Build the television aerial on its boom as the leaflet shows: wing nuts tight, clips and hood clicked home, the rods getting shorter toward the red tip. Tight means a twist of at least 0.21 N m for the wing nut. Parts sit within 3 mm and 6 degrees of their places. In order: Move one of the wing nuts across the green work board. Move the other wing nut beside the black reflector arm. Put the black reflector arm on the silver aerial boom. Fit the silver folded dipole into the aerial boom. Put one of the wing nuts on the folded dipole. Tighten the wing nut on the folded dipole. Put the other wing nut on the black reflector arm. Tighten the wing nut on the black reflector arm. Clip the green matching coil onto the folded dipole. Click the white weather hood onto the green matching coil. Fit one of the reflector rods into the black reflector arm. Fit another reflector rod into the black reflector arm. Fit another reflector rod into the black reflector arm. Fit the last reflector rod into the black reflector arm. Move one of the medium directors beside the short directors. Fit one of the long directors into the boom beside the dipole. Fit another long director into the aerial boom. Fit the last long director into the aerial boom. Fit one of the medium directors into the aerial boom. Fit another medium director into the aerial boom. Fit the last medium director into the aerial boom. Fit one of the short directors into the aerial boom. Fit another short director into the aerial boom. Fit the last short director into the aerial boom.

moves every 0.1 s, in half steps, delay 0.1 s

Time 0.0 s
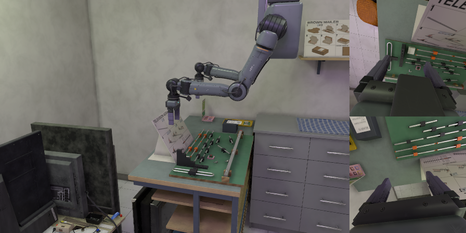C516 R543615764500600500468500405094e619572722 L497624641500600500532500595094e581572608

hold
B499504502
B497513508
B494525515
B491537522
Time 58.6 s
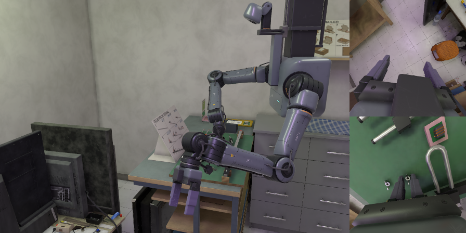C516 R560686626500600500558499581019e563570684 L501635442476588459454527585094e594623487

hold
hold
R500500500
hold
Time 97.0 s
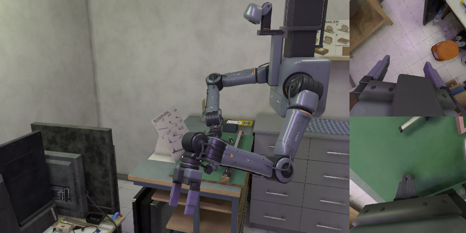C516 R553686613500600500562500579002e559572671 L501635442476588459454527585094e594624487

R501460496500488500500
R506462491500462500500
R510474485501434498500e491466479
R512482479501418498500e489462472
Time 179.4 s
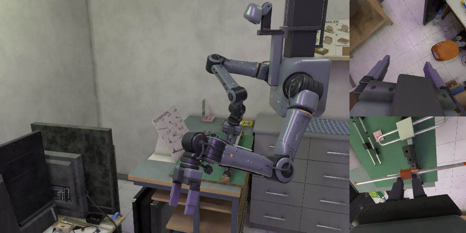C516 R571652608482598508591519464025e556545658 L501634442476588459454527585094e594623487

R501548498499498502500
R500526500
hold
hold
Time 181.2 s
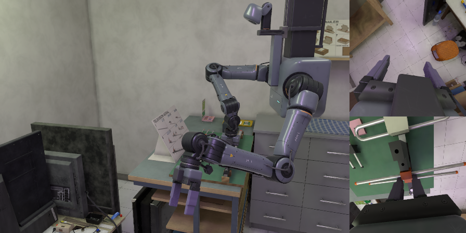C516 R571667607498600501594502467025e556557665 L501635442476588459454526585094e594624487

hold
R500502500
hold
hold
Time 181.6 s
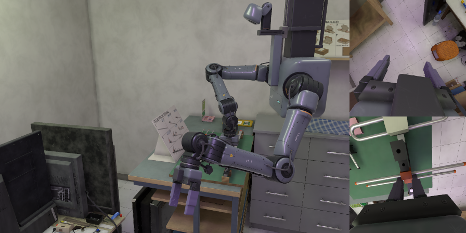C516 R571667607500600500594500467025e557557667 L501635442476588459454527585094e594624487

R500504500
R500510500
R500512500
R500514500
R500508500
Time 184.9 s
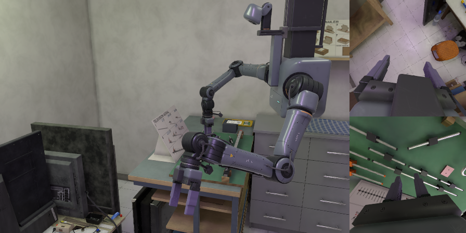C516 R550668701501600500521500402034e607560728 L501635442476588459454526585094e593624487

R469526634502542501500
R469526634501542503500e481508493
R469524629501540503500e469514486
R469522623502538501500e457526477
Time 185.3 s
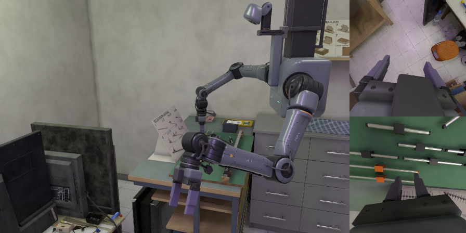C516 R544673728500600500492500400034e605562727 L501635442476588459454527585094e594623487

R475522596500530500500e453530473
R484522558500518500500
R492518527502510501500
R497510507
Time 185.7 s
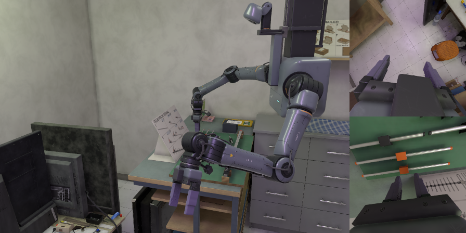C516 R539678749500600499470499405034e596568722 L501635442476588459454527585094e594623487

R497504501
hold
hold
hold
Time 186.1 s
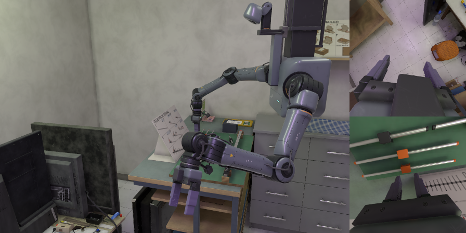C516 R538679750500600500468500405034e595570721 L501635442476588459454527585094e594623487

hold
R500514500
R500528500
R501532498
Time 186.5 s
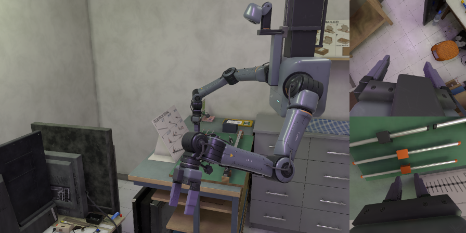C516 R539682750500600500468500405034e594572720 L501635442476588459454526585094e594623487

R501528498
R503518499
R504510500500500500466
hold
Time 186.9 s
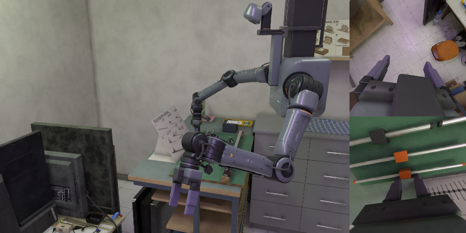C516 R539687750500600500468500405034e593574719 L501635442476588459454527585094e594623487

hold
hold
hold
hold
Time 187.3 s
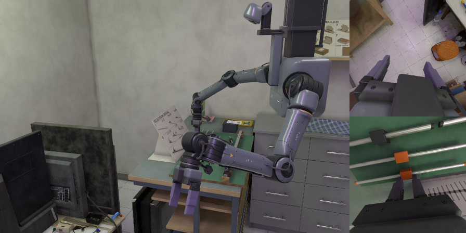C516 R539687750500600500468500405025e593575719 L501635442476588459454527585094e594623487

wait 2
R501476498
R504454491500498500500
R514448454502486501500
R524454411503470499500
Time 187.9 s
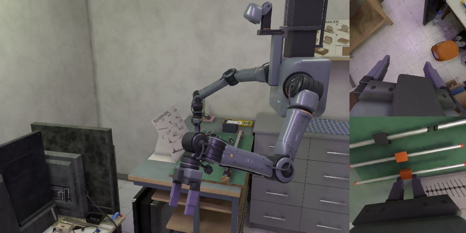C516 R540680748500600501470501405025e599568724 L501635442476588459454526585094e594623487

R531460383503462497500
R532466373505460498500
R534470369504458500500
R534472369503456499500
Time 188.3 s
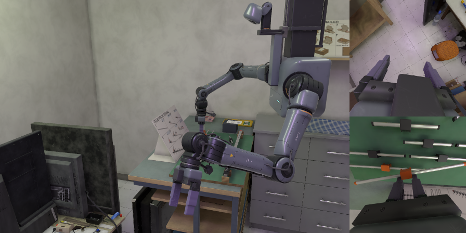C516 R546671722499600505499505400025e609562729 L501635442476588459454526585094e594623487

R534472369503456499500
R534470369504458500500
R534470369504458500500e460490482
R532472369504458501500e445482476
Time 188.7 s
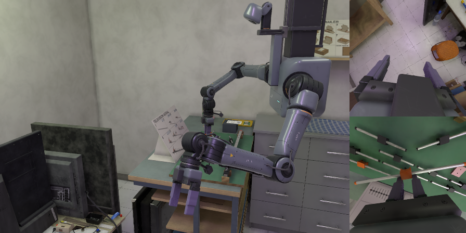C516 R554665693497600508532508405025e605561727 L501635442476588459454527585094e594623487

R531472371504458501500e430482466
R533472371504458501500e420488452
R534470369504458501500e407488436
R535470368504456501500e394482414
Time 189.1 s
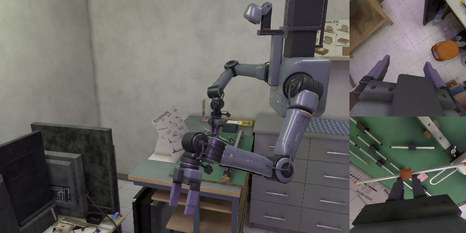C516 R560659668493599510557512419025e593558721 L501635442476588459454527585094e594623487

R532470369503458503500e391464389
R531470371503458503500e397456369
R534470369503458503500e408448346
R531476371501458503500e429450337
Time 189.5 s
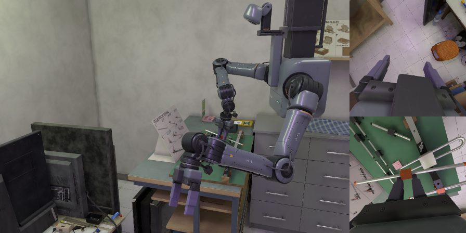C516 R569651635486599509582517445025e564548687 L501634442476588459454527585094e594623487

R529502389501464503500e451466350
R523528413501472503500e468500378
R513542451499484502500e483526427
R504540484
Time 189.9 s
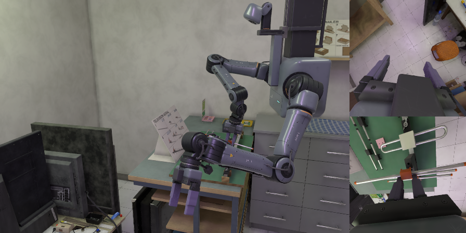C516 R574652614482598507592519466025e557545664 L501635442476588459454527585094e594624487

R499526502500500500500
hold
hold
hold
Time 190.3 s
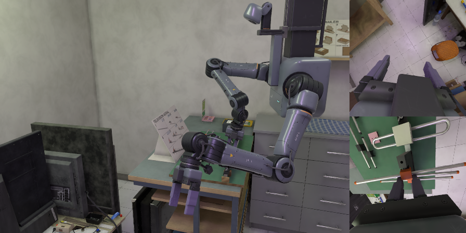C516 R574658612482598506593519468025e556549660 L501635442476588459454527585094e594623487

hold
hold
hold
R499508502
R500514504
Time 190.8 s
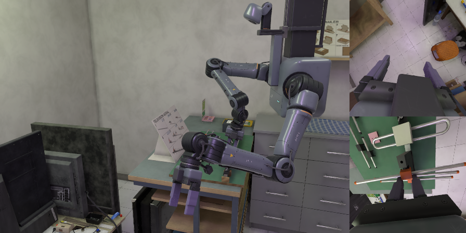C516 R574658612482598506593519468025e556549660 L501635442476588459454527585094e594623487

R499510504
R495504502499500497500
R493502502497500492500
R495502502495500485500
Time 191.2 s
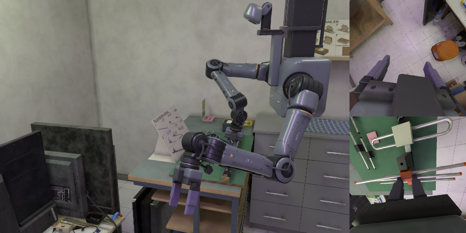C516 R574660613484598506593517468025e556551662 L501635442476588459454527585094e594623487

R497504501494500483500
R500506500494500483500
R502506501495500485500
R500504500495500490500
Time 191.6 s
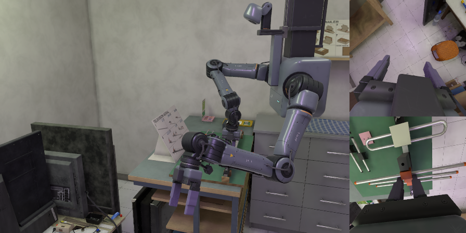C516 R574661613498600501594502467025e558552672 L501635442476588459454526585094e594623487

R500502500
hold
hold
hold
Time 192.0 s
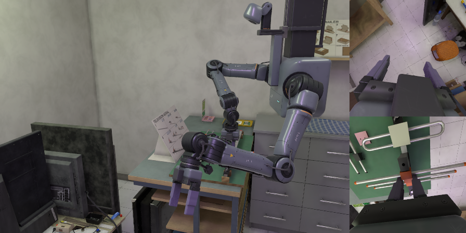C516 R574662613500600500594500467025e558553673 L501635442476588459454527585094e594623487

R500506500
R500510500
R500514500
R500516500
R500508500
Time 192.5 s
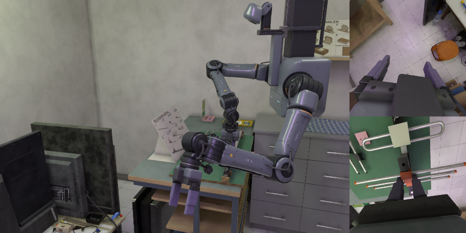C516 R574662613500600501594500467025e558553673 L501635442476588459454527585094e594623487

R500502500
hold
R499502502500500500500
hold
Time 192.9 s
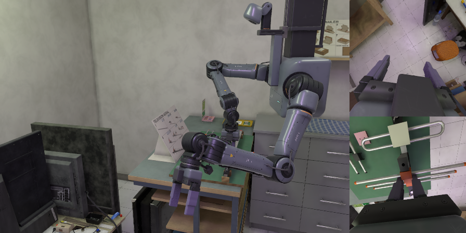C516 R574662613500600500594500467025e558553673 L501635442476588459454526585094e594623487

hold
R500502500500500500510
R500502500500500500509
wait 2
R500496500
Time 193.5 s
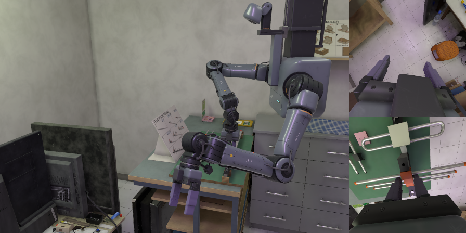C516 R574662613500600500594500467035e558553673 L501635442476588459454527585094e594623487

R500476500
R499456508500502500500e508464514
R491454546500514500500e523458552
R483468588500528500500e543470594
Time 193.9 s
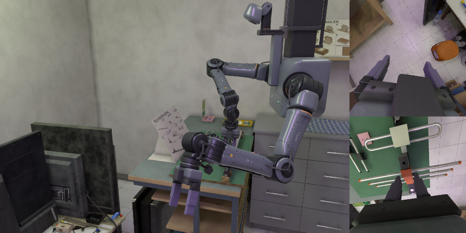C516 R573656615500600500594500466034e561547679 L501635442476588459454527585094e594623487

R477494618500540500500e560490620
R475518630500544500500e574508623
R474526634500544500500e592532628
R474528634500546500500e605554621
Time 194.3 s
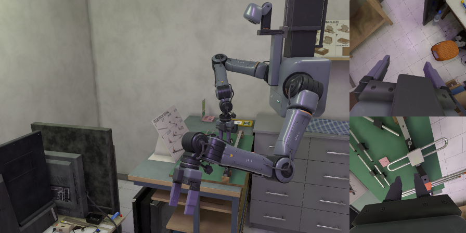C516 R568656641500600500579500439034e577549707 L501635442476588459454526585094e594623487

R476528639500546500500e613550602
R475528636500544500500e605534578
R473528635502544501500e595530559 Le498498499
R473528635502546501500
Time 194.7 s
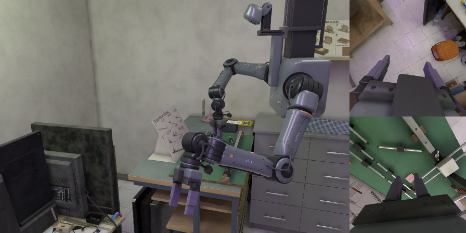C516 R562662671500600499553499415034e601558726 L501635442476588459454526585094e593624487

R475528636502546501500
R473526635502546501500
R473526635500546500500
R473526635500546500500e515506506
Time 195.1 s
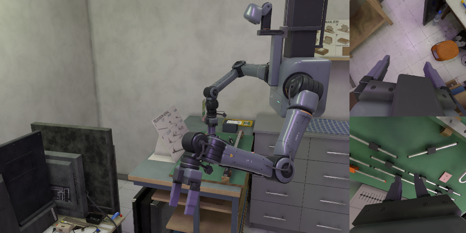C516 R557668702500600500520500402034e613561730 L501635442476588459454526585094e594623487

R473526635502544501500e498502499
R472526633501544503500
R476526628502542501500
R479524614502538501500
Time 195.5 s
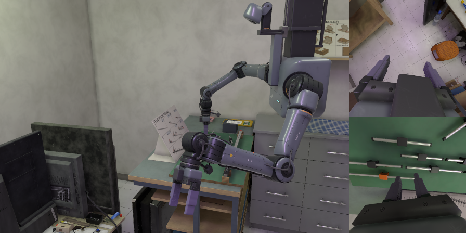C516 R551673728500600500490500401034e612562730 L501634442476588459454527585094e594623487

R483522577499528502500
R490520541500516500500
R493514517
R497506503
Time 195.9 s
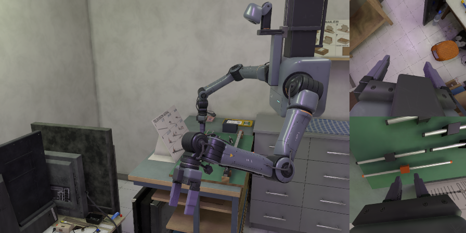C516 R548678747500600499468499405034e606566727 L501635442476588459454527585094e594623487

hold
hold
hold
hold
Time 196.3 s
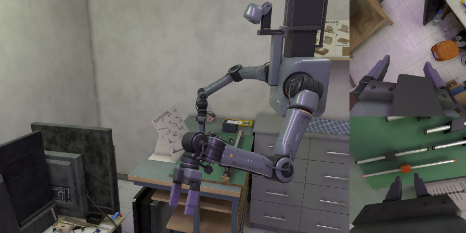C516 R548679747500600500468500405034e605566727 L501635442476588459454527585094e594623487

hold
R502516501
R502530501
R503532499
R501526498
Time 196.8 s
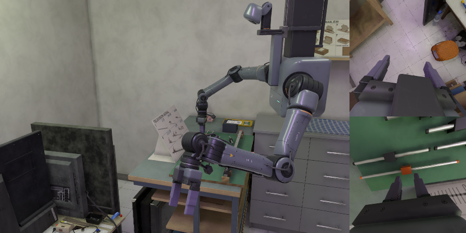C516 R548682747500600500468500405034e604568726 L501635442476588459454526585094e594623487

R503516499
R504508500502500501466
R502504501
hold
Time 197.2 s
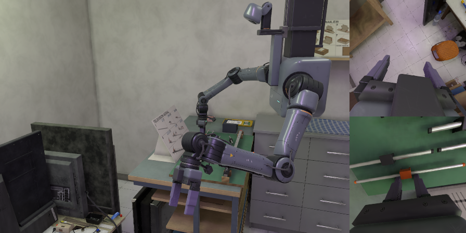C516 R549686747500600500468500405034e604570726 L501635442476588459454527585094e594623487

hold
hold
hold
hold
hold
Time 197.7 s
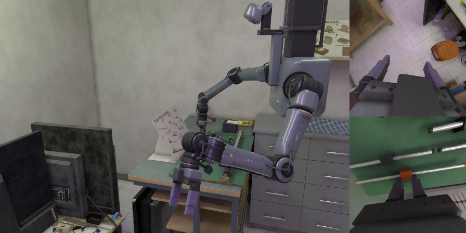C516 R549687747500600500468500405025e604570726 L501635442476588459454527585094e594623487

R501478496e506480507
R503456486500496500500
R513454451501482498500
R523462408503466497500
